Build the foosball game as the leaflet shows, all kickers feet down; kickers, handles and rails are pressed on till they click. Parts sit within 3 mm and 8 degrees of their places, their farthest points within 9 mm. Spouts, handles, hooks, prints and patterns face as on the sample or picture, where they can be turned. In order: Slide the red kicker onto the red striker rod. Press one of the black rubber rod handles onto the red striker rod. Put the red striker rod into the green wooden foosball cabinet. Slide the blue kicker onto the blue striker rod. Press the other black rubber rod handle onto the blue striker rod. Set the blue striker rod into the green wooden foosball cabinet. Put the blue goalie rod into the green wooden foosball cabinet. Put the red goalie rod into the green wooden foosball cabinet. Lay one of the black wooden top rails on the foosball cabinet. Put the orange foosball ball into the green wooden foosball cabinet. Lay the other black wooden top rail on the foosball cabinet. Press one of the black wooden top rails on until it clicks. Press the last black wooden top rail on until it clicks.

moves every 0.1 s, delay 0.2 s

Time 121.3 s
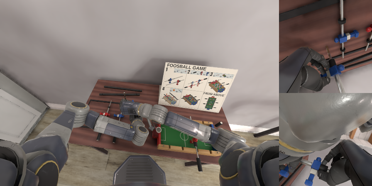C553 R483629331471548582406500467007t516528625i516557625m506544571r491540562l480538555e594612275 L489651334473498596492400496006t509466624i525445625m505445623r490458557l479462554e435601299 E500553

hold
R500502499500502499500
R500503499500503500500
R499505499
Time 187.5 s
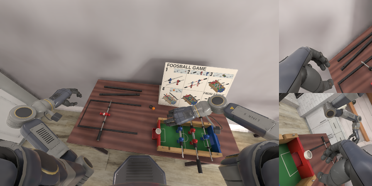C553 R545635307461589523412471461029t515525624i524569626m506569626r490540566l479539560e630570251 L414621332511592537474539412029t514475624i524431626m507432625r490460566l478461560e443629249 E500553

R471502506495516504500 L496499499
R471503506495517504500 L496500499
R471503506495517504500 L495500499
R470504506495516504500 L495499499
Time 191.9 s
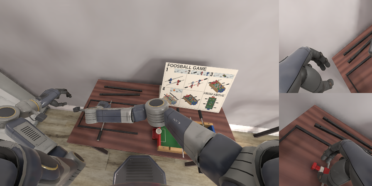C553 R440661332483598501511501599029t515525624i524569626m506569626r490540566l479539560e523593299 L399622332511592537474539412029t514475624i524431626m507432625r490460566l478461560e434627253 E500553

hold
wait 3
L502499499
hold
hold
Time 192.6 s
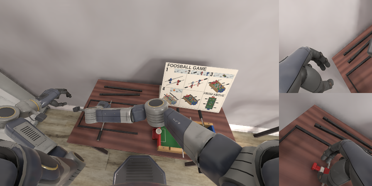C553 R440661333483598501511501599029t515525624i524569626m506569626r490540566l479539560e523593298 L399622332511592537474539412029t514475624i524431626m507432625r490460566l478461560e434627253 E500553

hold
R502503499
R503509499501500500500
R502514499
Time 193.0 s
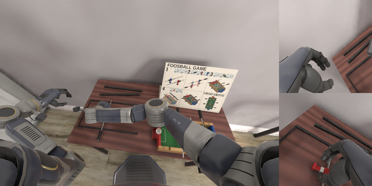C553 R440661333483598501511501599029t515525624i524569626m506569626r490540566l479539560e523593298 L399622332511592537474539412029t514475624i524431626m507432625r490460566l478461560e434627253 E500553

R501515499
R501512499
R501508499
R501504499
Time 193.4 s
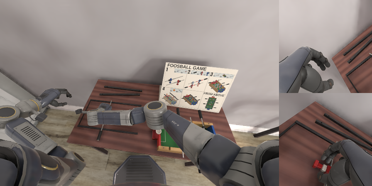C553 R440667333483599502511500599029t515525624i524569626m506569626r490540566l479539560e522595296 L399622332511592537474539412029t514475624i524431626m507432625r490460566l478461560e434627253 E500553

hold
hold
Rt500504500i500494500m500497501
R502502497
Ri500493500m500497501
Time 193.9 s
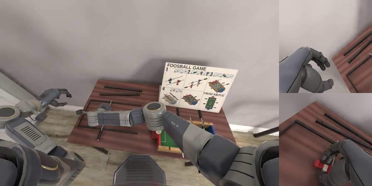C553 R440668333483598503511499599029t515525624i524569626m506568624r490540566l479539560e521595296 L399622332511592537474539412029t514475624i524431626m507432625r490460566l478461560e434627253 E500553

R501502496t500504500i500493499m500495500
Ri500493499
Rt500503500i500494499m500495500
Rt500504500i500496500m500496500
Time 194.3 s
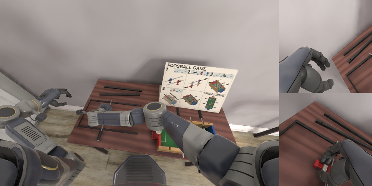C553 R440668333483598503511499599020t515529624i524561626m506566625r490540566l479539560e521595296 L399622332511592537474539412029t514475624i524431626m507432625r490460566l478461560e434627253 E500553

Rt500499500i500501500
Rm500496501
Rt501513496i498494498m499495498r500500498l500501499
Rt503527490i497487495m499490495r500500497l500500498
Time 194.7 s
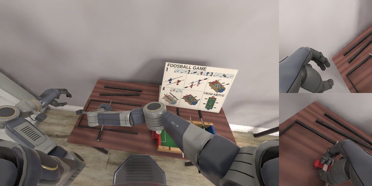C553 R440668333483598503511499599015t515530625i524558625m507562625r490540566l479539560e521595296 L399622332511592537474539412029t514475624i524431626m507432625r490460566l478461560e434627253 E500553

Rt504537483i497482492m499485492l500500497
Rt504534484r500500497l501500497
Rr500500497
Rl501499498
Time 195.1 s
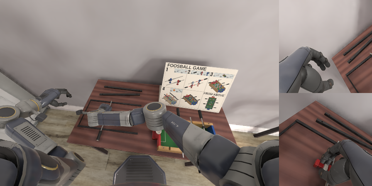C553 R440668333483598503511499599010t515533624i525556625m507560624r490540564l479539557e521595296 L399622332511592537474539412029t514475624i524431626m507432625r490460566l478461560e434627253 E500553

hold
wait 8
R501499499
R501496499
R501489499
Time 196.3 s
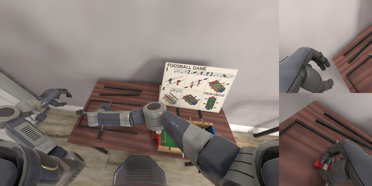C553 R440668333483598502512500599010t516533624i527555625m507560624r491540561l480538555e521595296 L399622332511592537474539412029t514475624i524431626m507432625r490460566l478461560e434627253 E500553

R501483499
R501482499
R501486499e500493506
R501492499 L501499499
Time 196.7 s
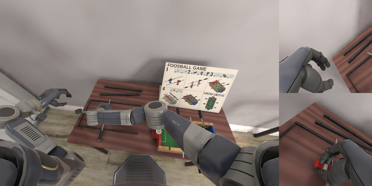C553 R440664332483598502511500599010t515533624i527555624m507561624r491540561l480538555e523595297 L399622332511592537474539412029t514475624i524431626m507432625r490460566l478461560e434627253 E500553

hold
hold
hold
R501495499
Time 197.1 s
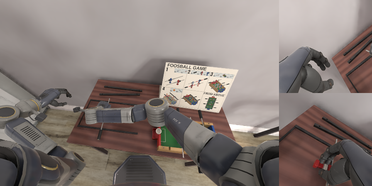C553 R440661332483598502511500599010t515533624i527555624m507561624r491540561l480538555e523593299 L399622332511592537474539412029t514475624i524431626m507432625r490460566l478461560e434627253 E500553

R501490499
R501487499
R501486499
R501487499
